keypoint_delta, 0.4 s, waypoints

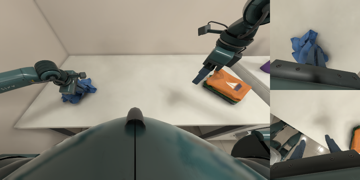R 256 246 262, -8 100 4, 67 2 74, 64. L -319 414 333, 0 94 35, 2 35 -94, 7. Base. Head 0 52. Camera 1306, 0 79 62, 100 0 0

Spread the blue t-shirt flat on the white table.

R506500497492499498487499514 L494455505522503491521501500 B500500500 E500500
